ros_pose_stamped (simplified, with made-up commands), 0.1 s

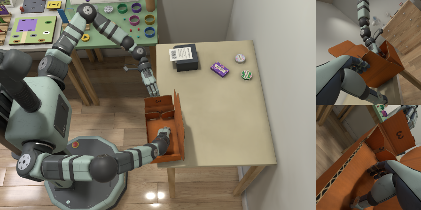R 537 -22 815, 14 -2 -99, 6 100 -1, 70, tips 12 -2 105, 18 80 105, 4 81 105, -11 81 102. L 480 188 893, 18 -46 -87, -32 81 -50, 71, tips 12 3 105, 17 -79 106, 3 -80 105, -11 -83 102. Base. Camera 576 -541 2155, -5 47 -88, 100 -1 -5
right_pose: {position: {x: 0.5368, y: -0.0219, z: 0.8151}, orientation: {x: 0.028, y: 0.997, z: -0.008, w: 0.069}}
right_gripper: {position: 0.0700}
right_thumb: {thumb_x: 0.0125, thumb_y: -0.0021, thumb_z: 0.1046}
right_index: {index_x: 0.0177, index_y: 0.0802, index_z: 0.1049}
right_middle: {middle_x: 0.0038, middle_y: 0.0809, middle_z: 0.1054}
right_ring: {ring_x: -0.0105, ring_y: 0.0809, ring_z: 0.1020}
left_pose: {position: {x: 0.4799, y: 0.1878, z: 0.8930}, orientation: {x: -0.179, y: 0.950, z: -0.253, w: 0.047}}
left_gripper: {position: 0.0707}
left_thumb: {thumb_x: 0.0118, thumb_y: 0.0035, thumb_z: 0.1048}
left_index: {index_x: 0.0172, index_y: -0.0793, index_z: 0.1062}
left_middle: {middle_x: 0.0032, middle_y: -0.0803, middle_z: 0.1051}
left_ring: {ring_x: -0.0108, ring_y: -0.0832, ring_z: 0.1023}
base: {forward: 0.0000, left: 0.0000, turn_left: 0.000}

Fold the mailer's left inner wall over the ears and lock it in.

right_pose: {position: {x: 0.5333, y: -0.0243, z: 0.8060}, orientation: {x: 0.024, y: 0.997, z: -0.023, w: 0.063}}
right_gripper: {position: 0.0692}
right_thumb: {thumb_x: 0.0126, thumb_y: -0.0016, thumb_z: 0.1044}
right_index: {index_x: 0.0207, index_y: 0.0782, index_z: 0.1055}
right_middle: {middle_x: 0.0032, middle_y: 0.0807, middle_z: 0.1057}
right_ring: {ring_x: -0.0105, ring_y: 0.0815, ring_z: 0.1019}
left_pose: {position: {x: 0.5017, y: 0.1597, z: 0.9089}, orientation: {x: -0.129, y: 0.957, z: -0.257, w: 0.037}}
left_gripper: {position: 0.0748}
left_thumb: {thumb_x: 0.0130, thumb_y: 0.0044, thumb_z: 0.1041}
left_index: {index_x: 0.0177, index_y: -0.0825, index_z: 0.1053}
left_middle: {middle_x: 0.0032, middle_y: -0.0839, middle_z: 0.1046}
left_ring: {ring_x: -0.0107, ring_y: -0.0835, ring_z: 0.1023}
